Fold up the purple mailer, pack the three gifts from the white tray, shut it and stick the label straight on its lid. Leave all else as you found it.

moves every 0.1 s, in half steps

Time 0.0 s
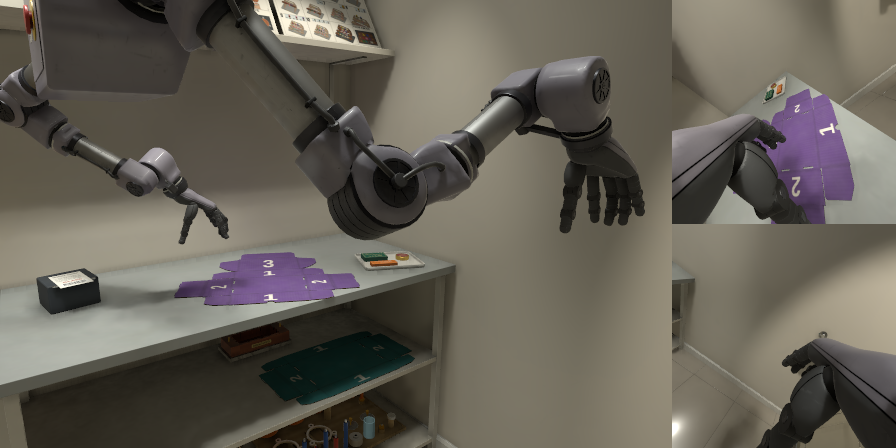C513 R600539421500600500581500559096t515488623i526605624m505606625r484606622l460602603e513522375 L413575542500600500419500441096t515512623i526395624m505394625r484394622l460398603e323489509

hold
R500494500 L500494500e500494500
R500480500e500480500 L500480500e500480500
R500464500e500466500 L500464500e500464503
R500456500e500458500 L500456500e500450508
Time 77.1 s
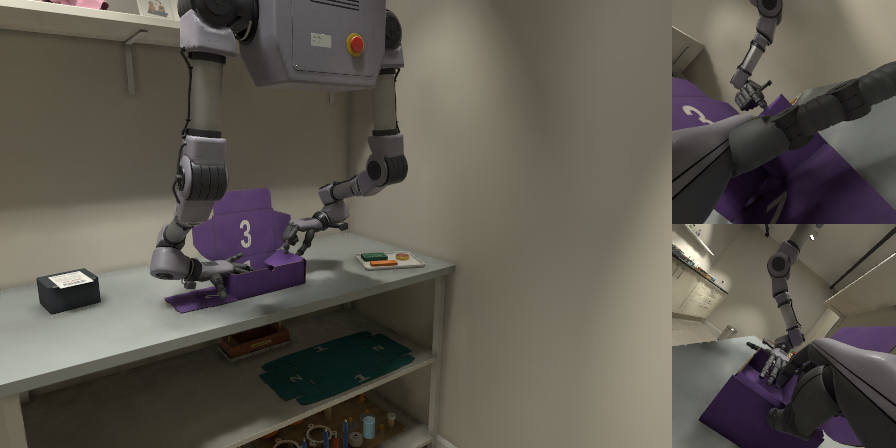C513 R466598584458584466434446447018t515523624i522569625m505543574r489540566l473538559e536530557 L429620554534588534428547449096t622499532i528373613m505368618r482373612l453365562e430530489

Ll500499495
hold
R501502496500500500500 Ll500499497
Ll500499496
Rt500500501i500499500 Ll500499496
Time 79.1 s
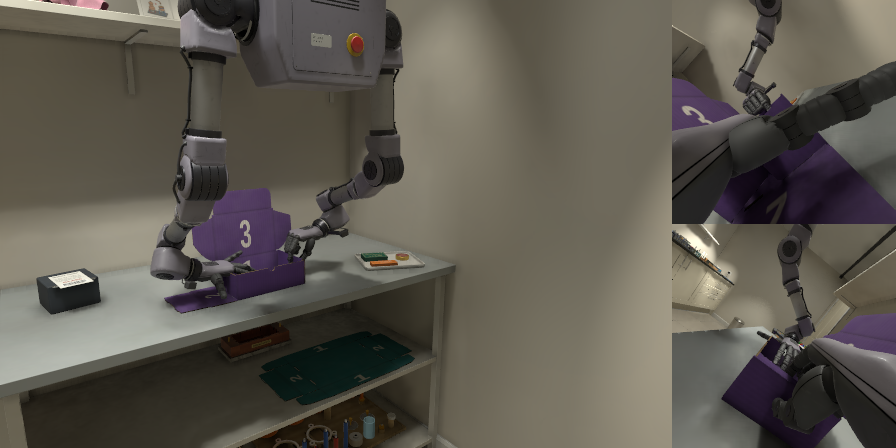C513 R468606584462588470432452445000t515536622i521558624m505544567r488542560l473539554e534530557 L429620555534588534428548449096t622499532i528373613m505368618r482373612l452363554e430530489

Rr500500499
Rt501509498i499487495m500500499l500500499
Rt502510497i499486494r500500499
R499504493500500500500t502511496i499485493m500500498r500501499l500501499
R496506493506500492500t502512496i499484493r500501498l500501499
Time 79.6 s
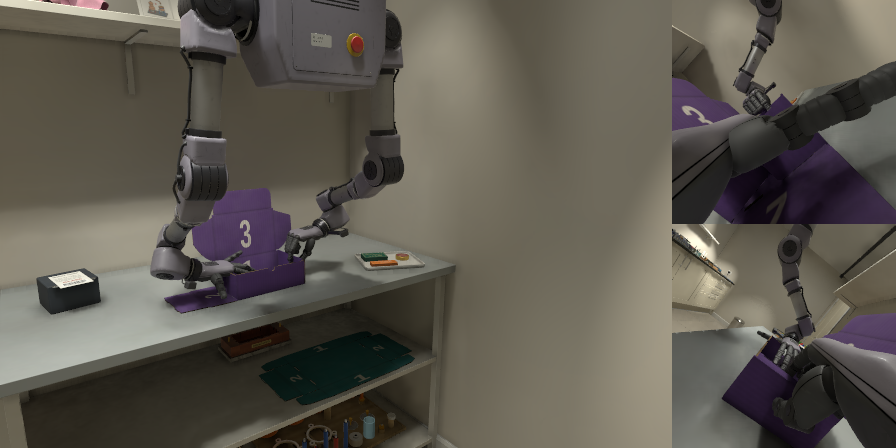C513 R468606584463588470431452445000t515537622i521557624m505544566r488542558l472539553e534530557 L429620555534588534428548449096t622499532i528373613m505368618r482373612l452363554e430530489

R494506491513500485500t501511497i499485494m500500498l500501498
R492508489516500479500t501509497i499486494r500500498
R492512489517500478500i499487495m500501499
R492514489517500480500t501510497i499489496
R490518487514500480500
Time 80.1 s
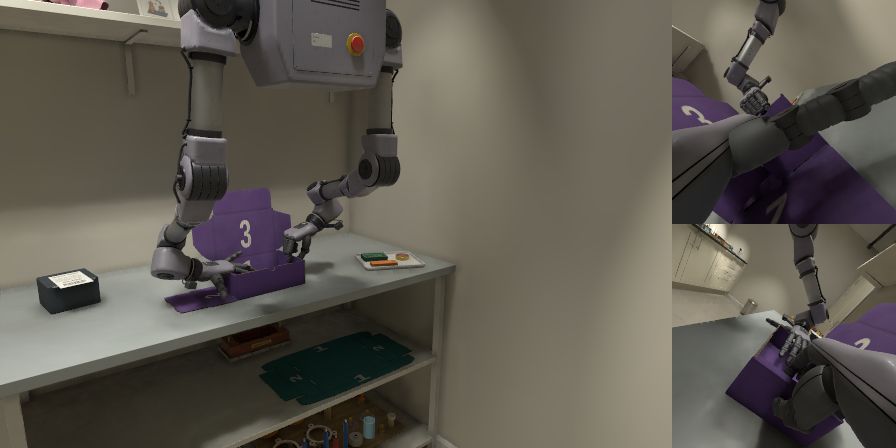C513 R468606584479596484425473440000t516536622i521555623m505545561r488542556l472540551e530530547 L429620555534588534428548449096t622499532i528373613m505368618r482373612l452363554e430530489

R492522486513500482500i499490496r500501500
R492524486510500485500
R493526487507500490500t501510497
R494528489503500494500
hold
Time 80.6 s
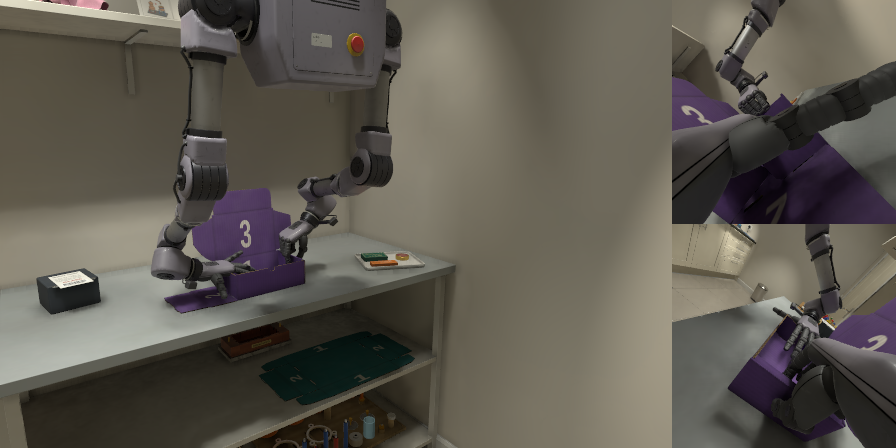C513 R467607584489599493423487438000t516535622i521554623m505545559r488543556l472540551e524529541 L429620555534588534428548449096t622499532i528373613m505368618r482373612l452363554e430530489

R497530489
hold
hold
hold
R499532490497500497500t500510497i499494497m500500504
R499534490t500509498i499496498
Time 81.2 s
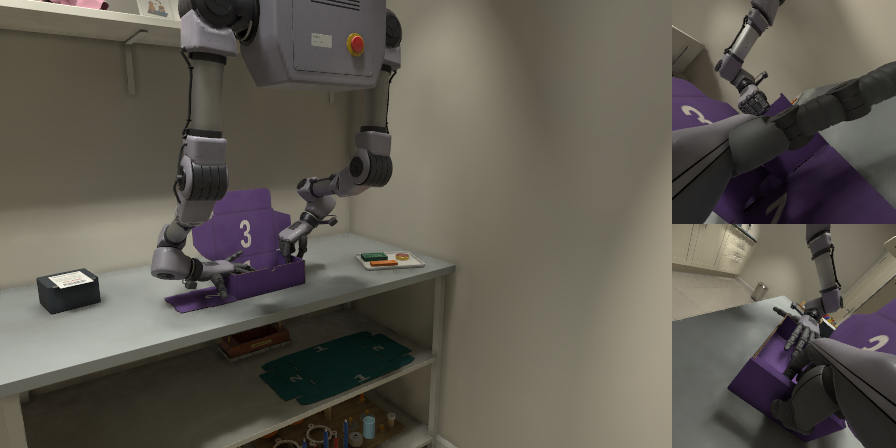C513 R467607583489599494422487438000t516534623i521553622m505545558r488543556l472540551e524529541 L429620555534588534428548449096t622499532i528373613m505368618r482373612l452363554e430530489

R499534490t500508498
Ri500498499
R500534492
Rt501509498i500499500
hold
Rt500509498
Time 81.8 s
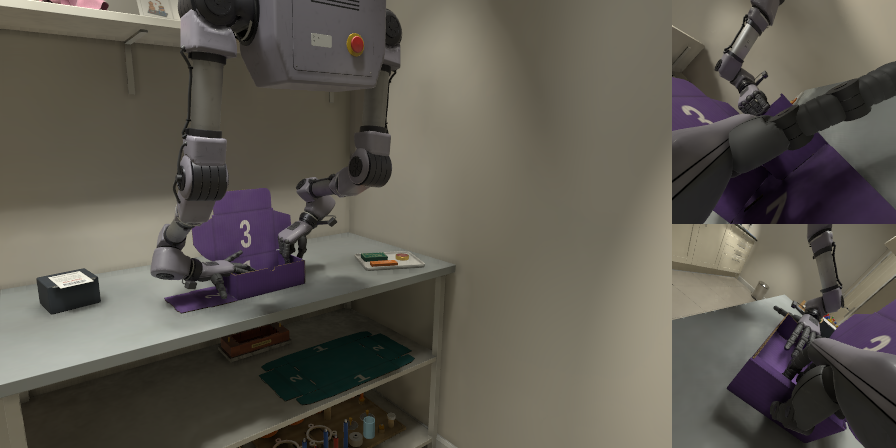C513 R467608583489599494422488438002t516532623i521553622m505544557r488543556l472540551e524529540 L429620555534588534428548449096t622499532i528373613m505368618r482373612l452363554e430530489

Rt500509498
hold
hold
R501534493494500500500t500505499i500499500m500500503
R501530493493500501500t500501500i500501500m500500501
R506514494t500501500
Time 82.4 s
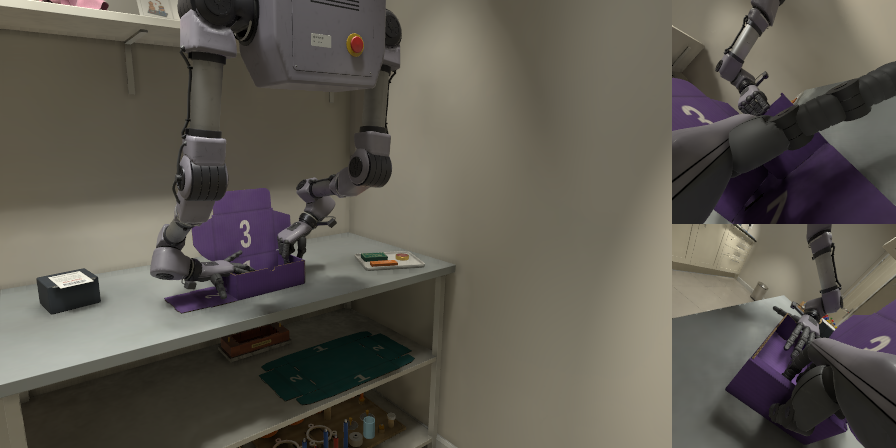C513 R466608583488599494423487438005t515528624i521553622m505544556r488543556l472540551e524529541 L429621555534588534428547449096t622499532i528373613m505368618r482373612l452363554e430530489

R509496494494498497500t500501499
R509482497i500502500m500500501
R507472499496500501500t500500499i500502500m500500501
R506464500t500498500i500505500m500499503r500499502l500499502
R504458499496500504500t500497500
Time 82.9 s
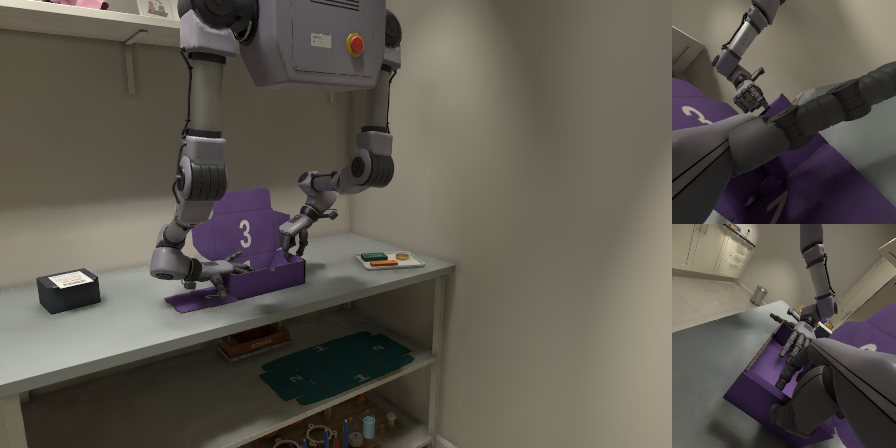C513 R467601583488599491423485438010t515527624i522560623m505544559r488543557l472539552e525529539 L429620554534588534428548449096t622499532i528373613m505368618r482373612l452363554e430530489

R500456497493500507500i500503500
R500458497491500508500i500500501
R496468493489500511500t500501500i500501501m500500503r500499502l500500501
R492480489486500517500i500502501m500500507r500499504l500499504
R492484489484500518500t500500501i500504501m500499507r500499505l500499504
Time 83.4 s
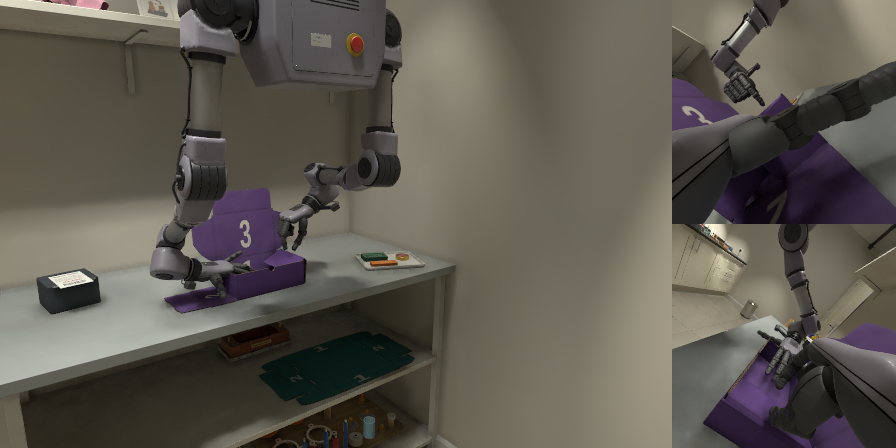C513 R465591581477596482426470440012t515526624i522563625m505543565r488541561l473538556e530529540 L429620554534588534428548449096t622499532i528373613m505368618r482373612l452363554e430530489

R492486489486500517500i500504501m500500506r500499505l500499504
R496492493491500511500m500500506r500499504l500499503
Ri500502500m500501506
R501502499i500501500
hold
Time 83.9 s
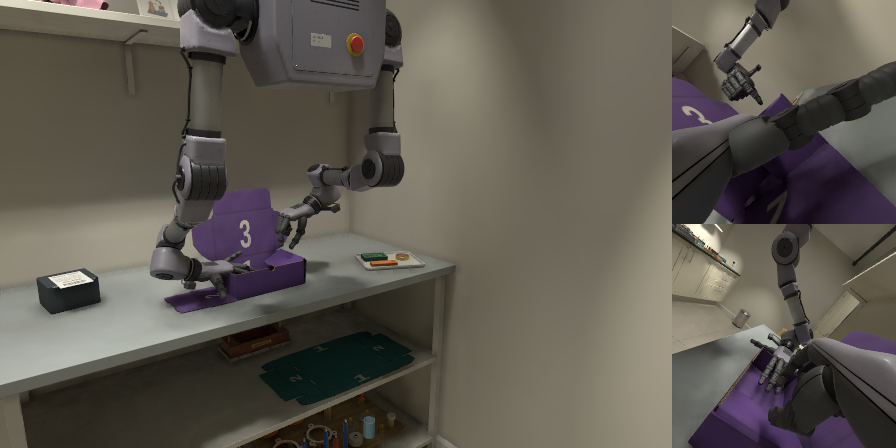C513 R464589580470593477428463442014t515526625i522567625m505544574r489540565l473537559e532529542 L429620554534588534428548449096t622499532i528373613m505368618r482373612l452363554e430530489

Rm500500501
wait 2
R501504496
hold
R501502499
hold
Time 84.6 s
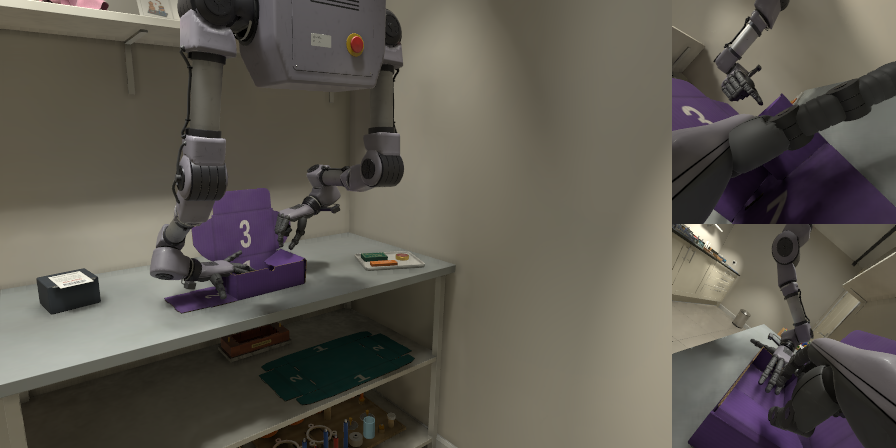C513 R463590580470593477428463442014t515526625i522567625m505543574r489540565l473537559e532529542 L429620554534588534428548449096t622499532i528373613m505368618r482373612l452363554e430530489

hold
R517516514490500510500t500498500i500502500
R528530529483502520500
R531536531484504521500
R515536516487504518500
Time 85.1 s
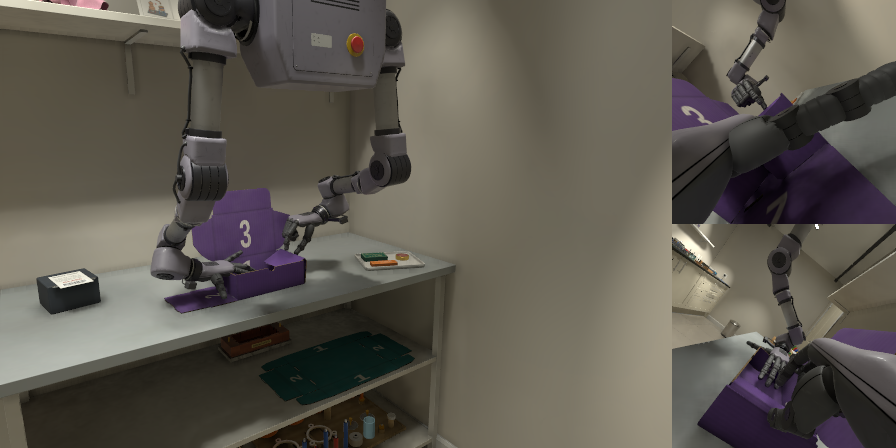C513 R467596585459585468433448447017t515524625i522569625m505543574r489540566l473537559e538530554 L429620555534588534428548449096t622499532i528373613m505368618r482373612l452363554e430530489

R497528497494502508500
R487518487500500500500
R489510486501500496500
hold
hold
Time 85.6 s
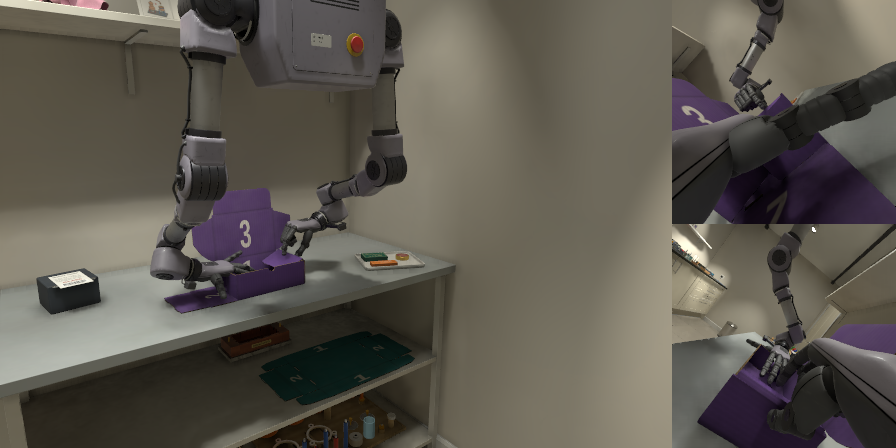C513 R465599584458585468433447448019t515522625i522569625m505543574r489540566l473537559e536530555 L429620555534588534428548449096t622499532i528373613m505368618r482373612l452363554e430530489

Rt500502499
R501506496501500499500i500498500
R506512492504500496500t500501500i499496500
R509516489506500492500t500499500
R506516492i500496500
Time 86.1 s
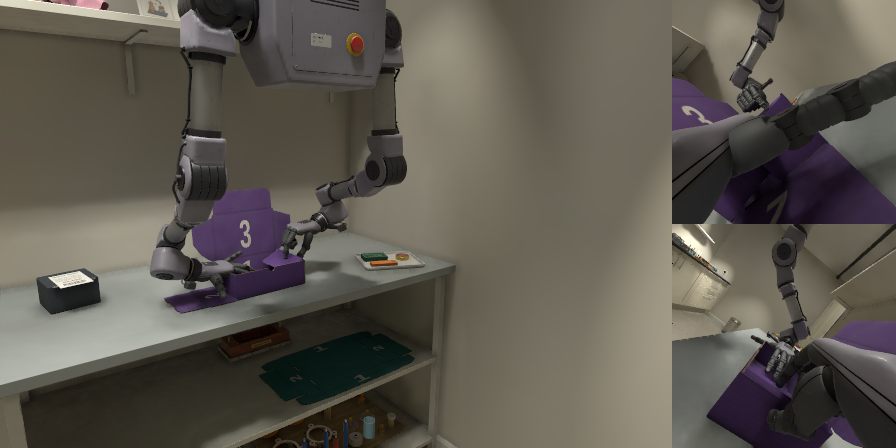C513 R466601583461587471431451447017t514522624i522565625m505543574r489540566l473537559e536530554 L429620554534588534428548449096t622499532i528373613m505368618r482373612l452363554e430530489

R504514496t501500500i500501500
R506514500t501509499i500494499m500500499
R506514500t501508499m500500498r500500498l500500498
R504512499i499493498m500500497
R503508497t500505499i499493498r500500498
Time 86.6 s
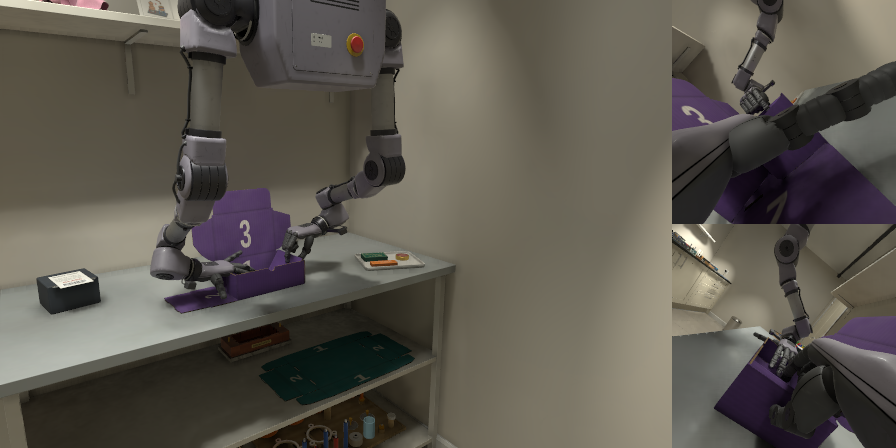C513 R467604583462588471431452447010t515528623i522562625m505543572r489540564l473537557e535530555 L429620555534588534428548449096t622499532i528373613m505368618r482373612l452363554e430530489

R501508496t500505499i499493498m500500498r500500498l500501499
R501510496t500506499i499493498m500500498l500501498
R499510496t501506499i500493498m500500498r500501498
R499510496t501506499i499493498m500500498
Rt501507499i500493497r500501498l500500499
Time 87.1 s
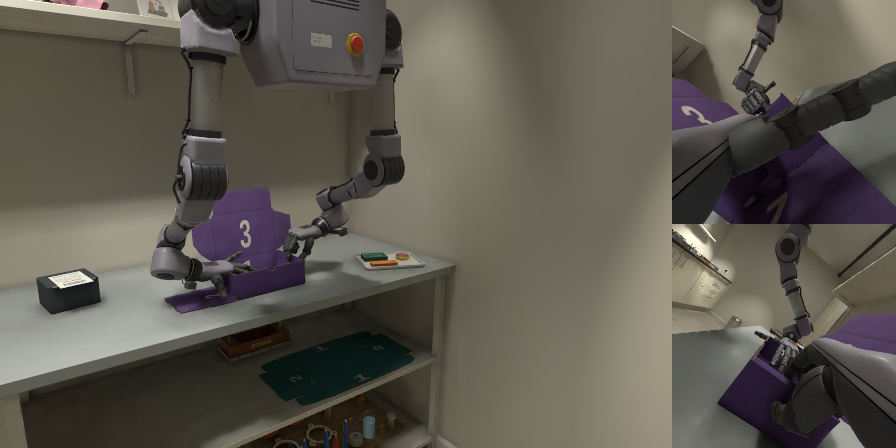C513 R467605583462588471430452447003t515532622i521557624m505543569r488541561l473538555e534530556 L429620555534588534428548449096t622499532i528373613m505368618r482373612l452363554e430530489

R499508493i499492497m500500498
Rt500507498l500501499
Rt501508498i500492497r500500499l500501499
Rt501508498m500501499l500501499
Rt501509498i499491497m500501499r500500499l500500499
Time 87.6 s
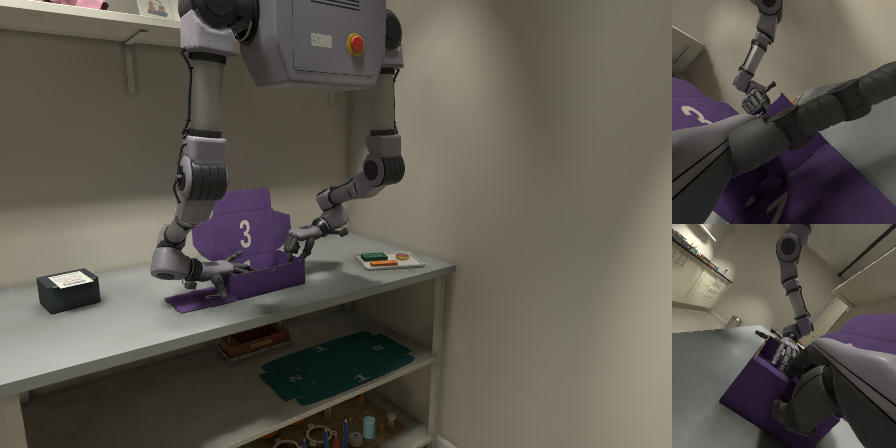C513 R468606584462588471430452446001t515534622i521555623m505544566r488541559l472539554e534530556 L429620555534588534428548449096t622499532i528373613m505368618r482373612l452363554e430530489

Rt501510497i499490496m500501498r500501499l500500499
R494506491504500496500t501511497i499490496r500501498l500500498
R494510491510500487500m500500498r500501498l500501498
R493512490514500480500t501508498i500492496m500500498
R492512489516500479500t500506499i499493497r500500499
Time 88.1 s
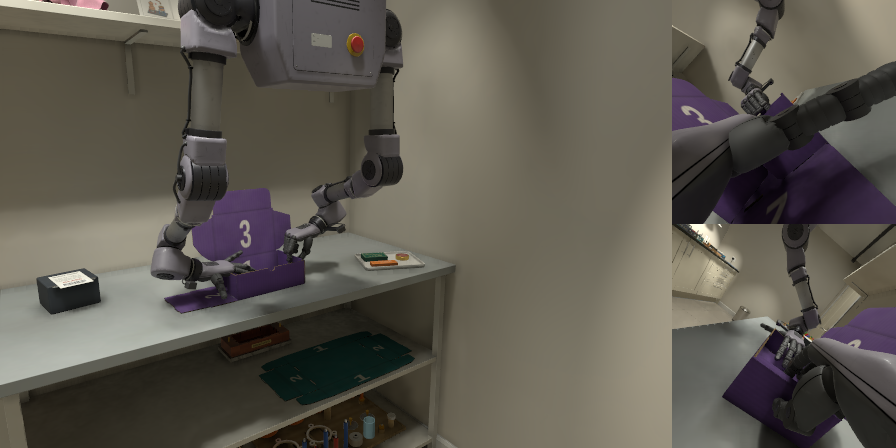C513 R468606584472593479426464443000t515536621i521555623m505545563r488543557l472540552e533530552 L429620555534588534428548449096t622499532i528373613m505368618r482373612l452363554e430530489

R492514489516500479500t501505499r500500499
R492518489514500480500i499494498l500500499
R492522489513500482500t501505499
R493524487513500482500m500500502
R494526489510500485500i500495498
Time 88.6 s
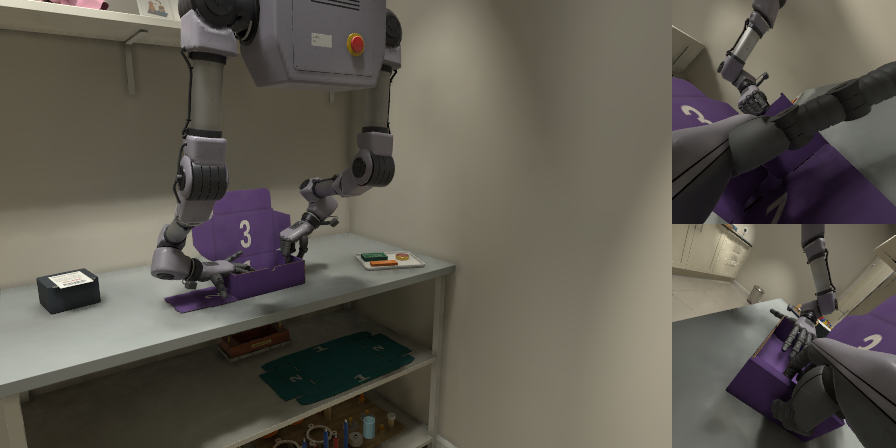C513 R467607584487599492422485439001t516533622i521553622m505545558r488543556l472540551e526529542 L429621555534588534428548449096t622499532i528373613m505368618r482373612l452363554e430530489

R497528489506500489500
R499528490503500492500i500497499
R499528490
Rt500507498
hold
hold
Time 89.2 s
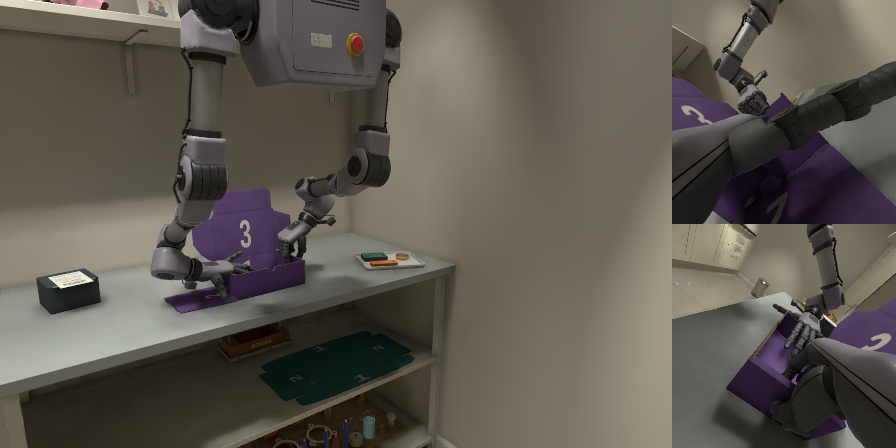C513 R466608583491599496421490439001t516532623i521553622m505544557r488543556l472540551e523529539 L429621555534588534428548449096t622499532i528373613m505368618r482373612l452363554e430530489

R502528490t500506498i500499499
R502530490t500505499
R502532490t500504499i500501500
R503532492
R504532493t500504499i500502501
hold
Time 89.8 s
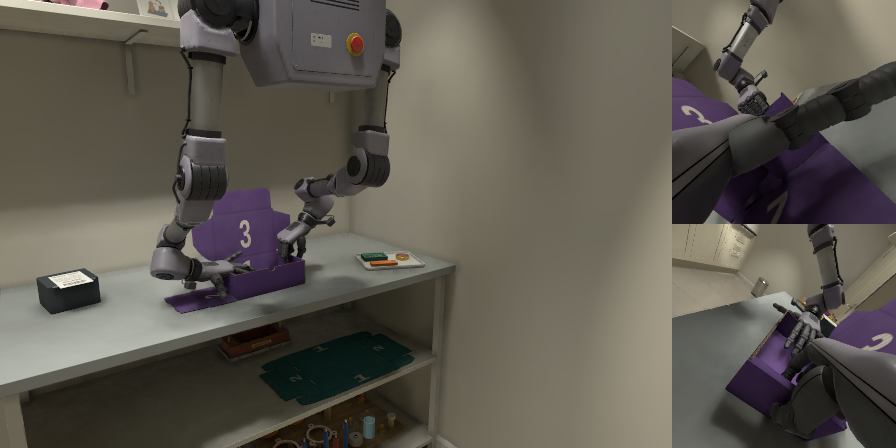C513 R466608583491599496421490439004t515530623i521554622m505544556r488543556l472540551e523529539 L429621555534588534428548449096t622499532i528373613m505368618r482373612l452363554e430530489

hold
Rt500504500
Ri500501501
Rt500506499i500499500
Rt500507499i500498500
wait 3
R507532493492500500500m500502506
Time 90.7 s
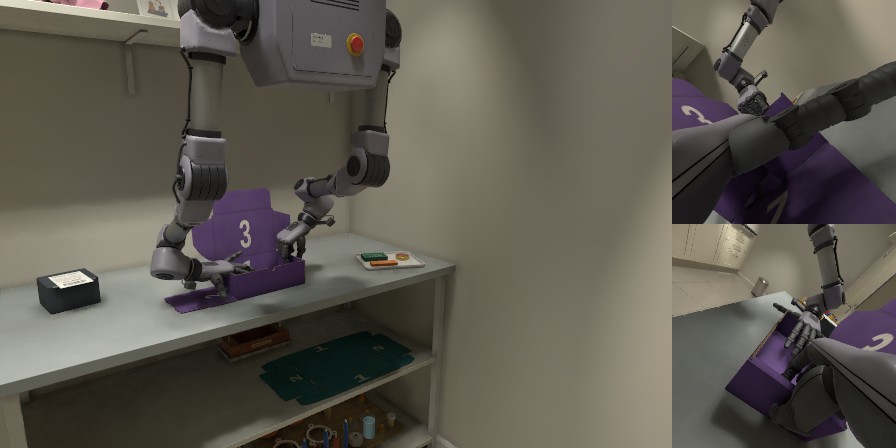C513 R466608583491599496421490439004t515529624i521553623m505544556r488543556l472540551e523529539 L429621555534588534428548449096t622499532i528373613m505368618r482373612l452363554e430530489

R507528493491500503500t500505499i500503501m500500507r500499501l500499502
R509514494t500501500i501509502m500499512r500499505l501498505
R509496494493500501500t500497500i501513502m500499516r500499505l501498506
R507486493m500499516r500498507l501498506
R506478497t500496501m500501511r500499505l500500504
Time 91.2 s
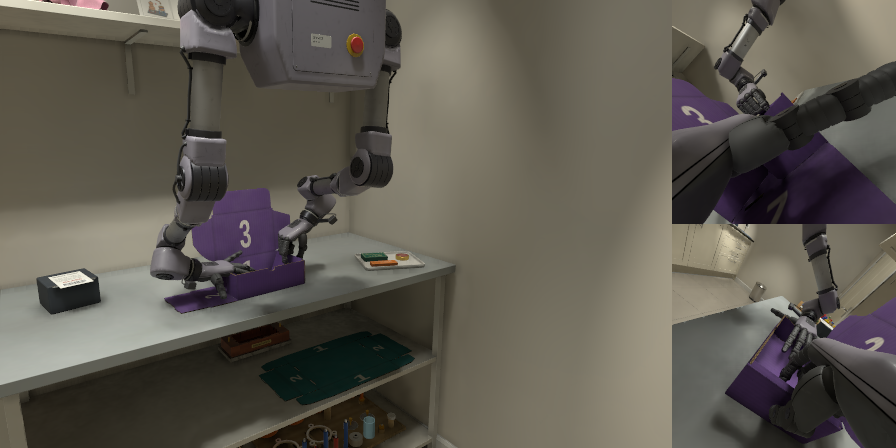C513 R467605583488599493421486440013t515527624i522567625m505543571r489540563l473537558e525529540 L429621555534588534428548449096t622499532i528373613m505368618r482373612l452363554e430530489

R504468499494500503500t500498500m500502508r500499504
R504460499493500504500m500501503
R503456497494500506500t500501500m500500499
R499458496494500508500
R494468491489500514500
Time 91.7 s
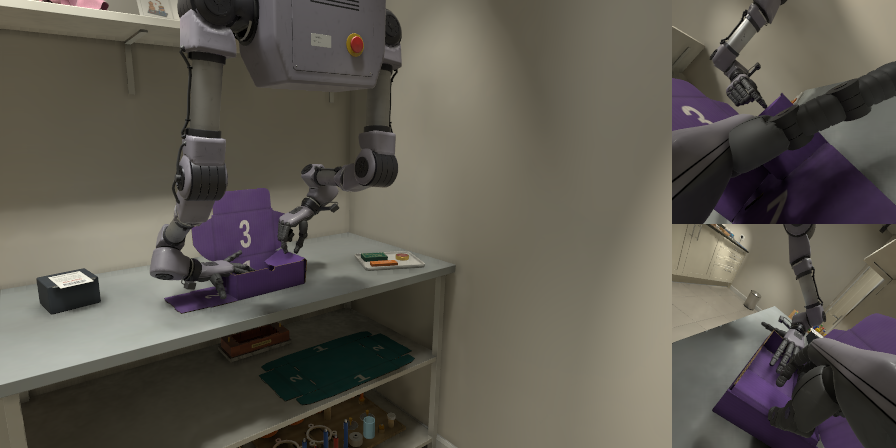C513 R466594582482598488423479440014t515526624i522567625m505544574r489540566l473538559e528529538 L429621554534588534428548449096t622499532i528373613m505368618r482373612l452363554e430530489

R493480490486500517500
R490484490486500517500
R490486490486500517500
R496492493491500511500
hold
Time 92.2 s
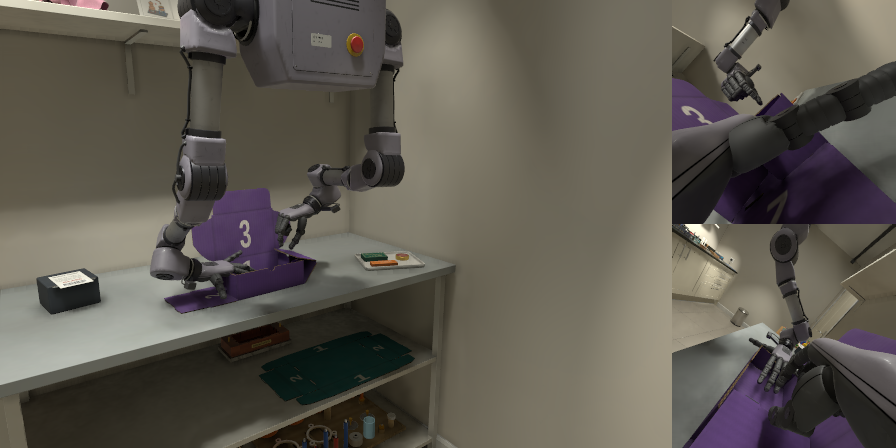C513 R463590580470593478426463443014t515526625i522567625m505544574r489540566l473538559e532529542 L429621555534588534428548449096t622499532i528373613m505368618r482373612l452363554e430530489

hold
hold
hold
R534504526499498501500t500498500i500502500
R564506555497498503500
R583506570497498503500
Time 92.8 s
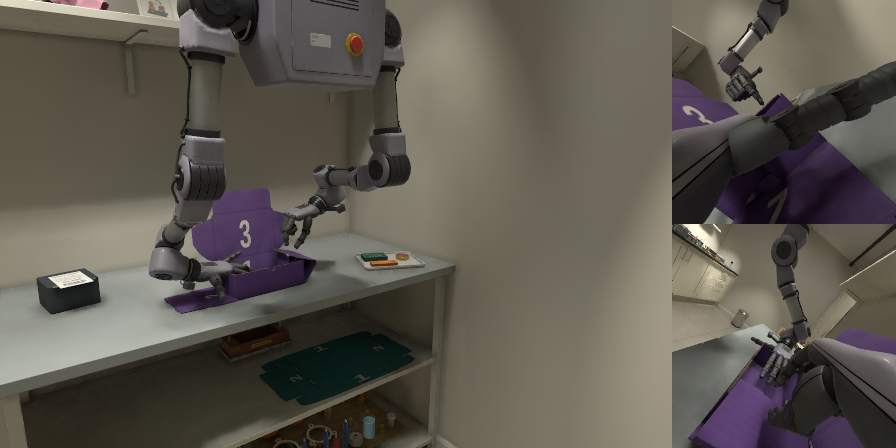C513 R470590586469592477427461443016t515525625i522568625m505544574r489540566l473538559e540530549 L429621554534588534428548449096t622499532i528373613m505368618r482373612l452363554e430530489

R577508565497496503500
R564528552497496503500
R548552537497498503500
R527570519496500504500
R511572506496500504500
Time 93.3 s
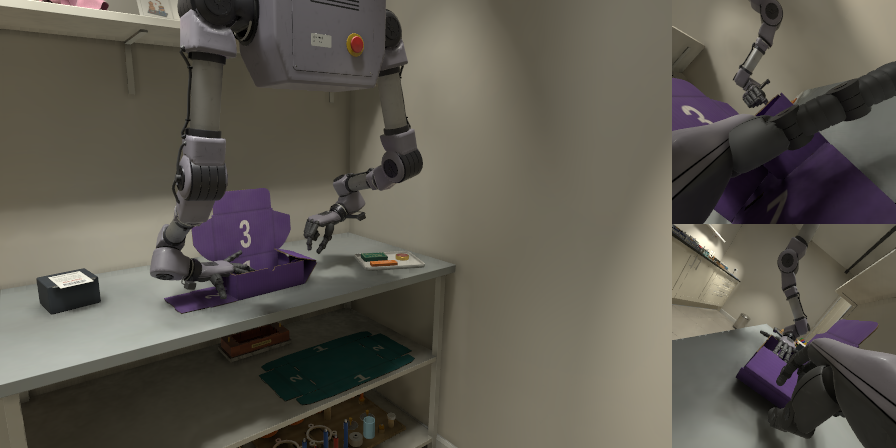C513 R484600599467590473430457443017t515524625i522569625m505544574r489540566l473538559e547528566 L429621555534588534428548449096t622499532i528373613m505368618r482373612l452363554e430530489

R490540487496500504500
R475502474496500504500
R469486469496500507500
R469482471494500508500
R473484473493500507500i500501501
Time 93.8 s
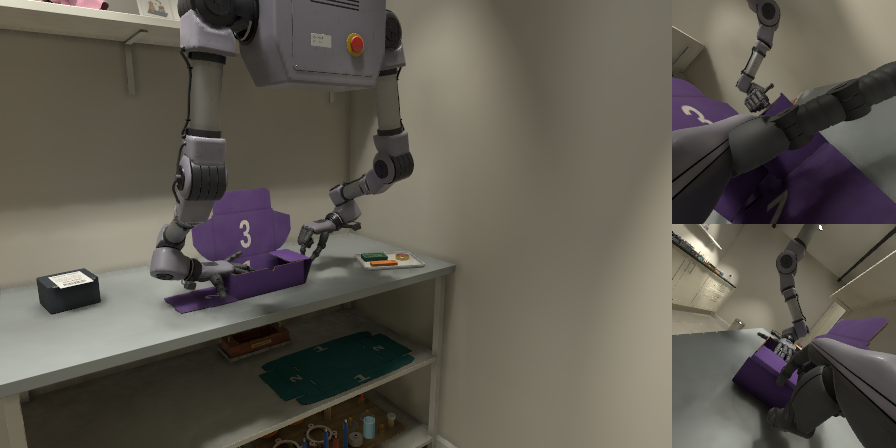C513 R478602594461587469433450445017t515524625i522568625m505544574r489540566l473538559e542529565 L429621555534588534428548449096t622499532i528373613m505368618r482373612l452363554e430530489

R476484476494500506500i500502501
R479484479493500507500
R482484481493500510500
R479488479i500504501
R473494473i500502500
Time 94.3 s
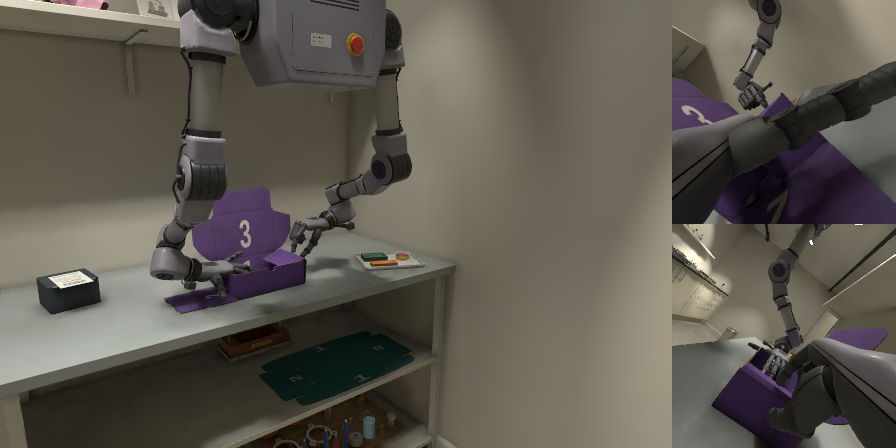C513 R471598588456582465436443448017t515524625i522570626m505544574r489540566l473538559e540530562 L429621555534588534428548449096t622499532i528373613m505368618r482373612l452363554e430530489

R469502471501500496500i500500499
R472510474504500493500
R483508483504500493500i500499500
hold
hold
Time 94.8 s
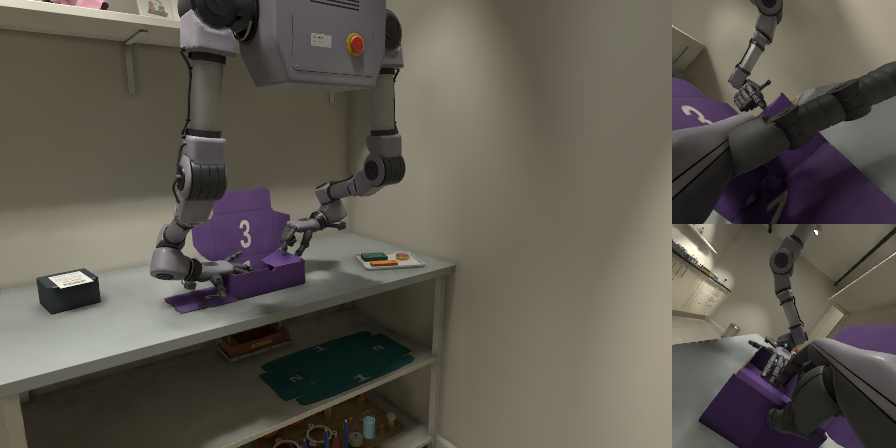C513 R466599584459585467434447446019t515523625i522569626m505544574r489540566l473538559e535530556 L429621555534588534428548449096t622499532i528373613m505368618r482373612l452363554e430530489

hold
R507510493503500497500i500498500
R511518489507500493500i499495500
R510518490509500489500i499495500
R504514499509500489500t500501500i500499500
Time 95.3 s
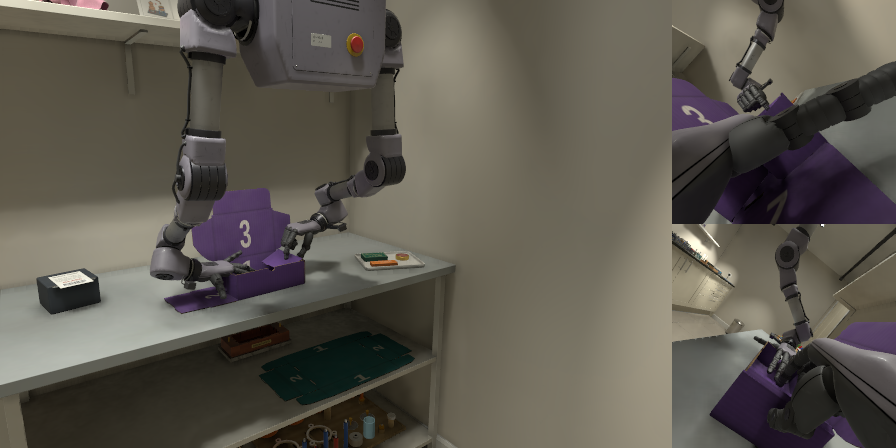C513 R467601583463588470432453444016t515523625i522566626m505544574r489540566l473538559e535530554 L429621554534588534428548449096t622499532i528373613m505368618r482373612l452363554e430530489

R504514499511500486500t501506499i500496499
R503512497514500483500t501508499i500493498m500500497r500500498l500500498
R501512496516500479500t500507499r500500497
R503512497517500478500t500507498i499492498m500500497r500500497l500500497
R501510496517500480500t500507498i499493498m500500497r500500497
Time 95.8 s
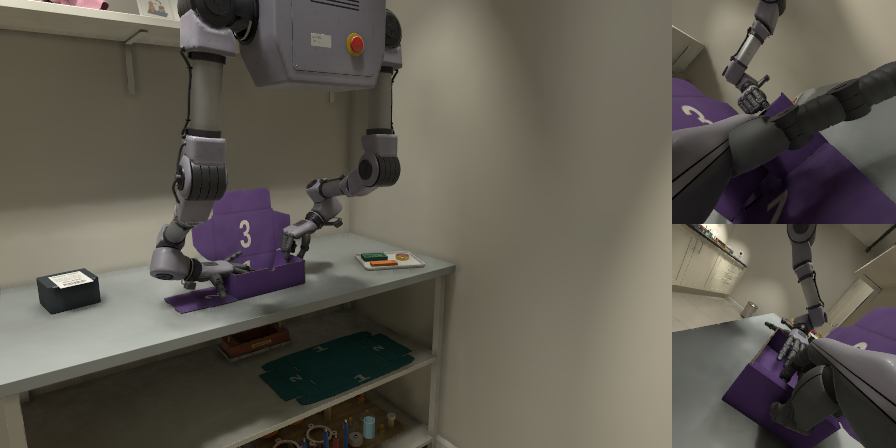C513 R467605583478596482426472439006t515531623i522561624m505544571r489540563l473538557e530530547 L429621554534588534428548449096t622499532i528373613m505368618r482373612l452363554e430530489

R501508496516500482500t500507499i499492498m500500497r500500497l500500498
R500506497512500483500t500506499m500500497r500500497l500500498
R499506496511500486500t501505499i500494498m500500497r500500497l500500498
R499506496507500490500t501506499i500494499m500500497r500501497l500501498
R501504496m500500497l500501498
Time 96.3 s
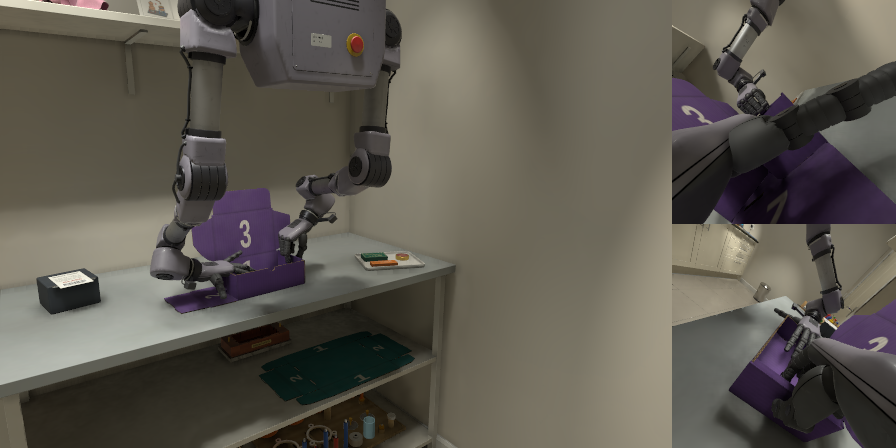C513 R468606583492599493423490437000t515535623i521555623m505544566r489540558l473538554e524529540 L429621554534588534428548449096t622499532i528373613m505368618r482373612l452363554e430530489

R503504497500500500500t501507499m500500497r500501498l500501498
R501504496t501507498i500493498m500501498r500501499l500501498
Rt500507498r500501499
Rt500508498i499492497m500501499r500502499l500501499
Rt501510497i499490496
Rt502516494i499485493
R499504496
Ri499485494
Rt502517494i499485493
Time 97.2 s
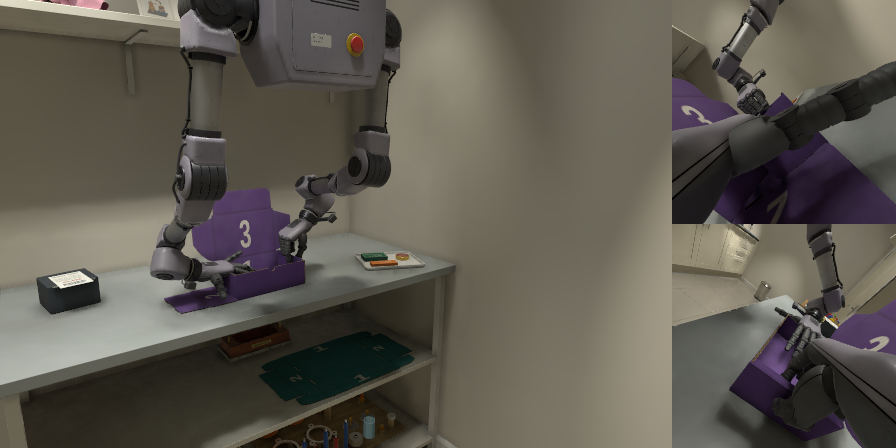C513 R468606583492600494423490437000t515536623i521555624m505545563r488543556l472540551e523529540 L429621555534588534428548449096t622499532i528373613m505368618r482373612l452363554e430530489

hold
Rt502515495i499486494
R499506496t501514495i499488495
R499510496t501513496
R499512496t501512496i499489496
R500514494i499490496
R500516494t501511497
R499516493
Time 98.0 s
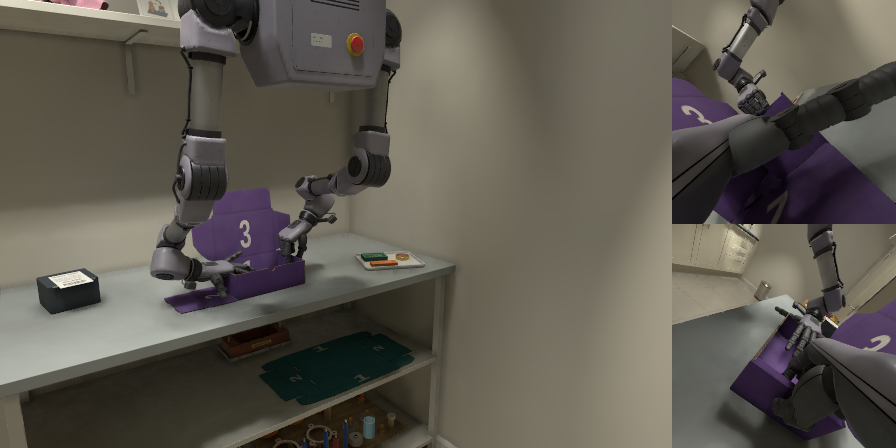C513 R468606583492600494423490437000t515536623i521555624m505545562r488543556l472540551e523529540 L429621555534588534428548449096t622499532i528373613m505368618r482373612l452363554e430530489

Rt501512496i499488495
R500514494
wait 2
Rt503514495i500497498
Ri501508500
hold
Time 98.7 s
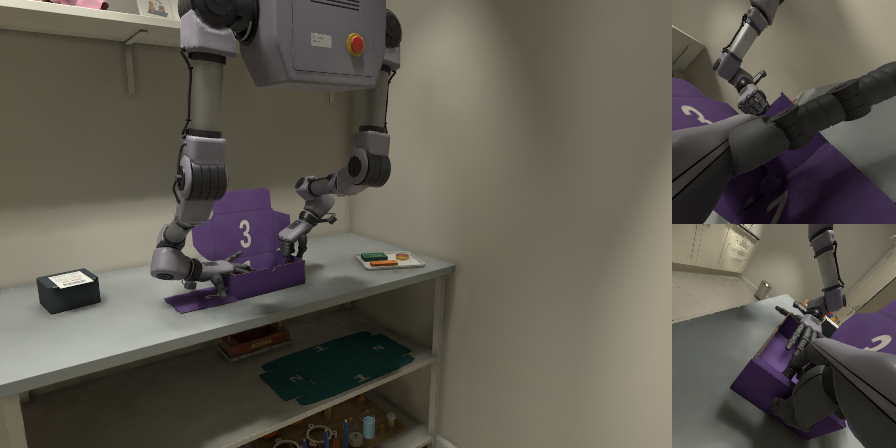C513 R468607584492600495423491437001t516537623i522559624m505546561r488543556l472540551e523529540 L429621555534588534428548449096t622499532i528373613m505368618r482373612l452363554e430530489

Rt502513496i501508500
Ri501506499
Ri500501499
Ri500495500
hold
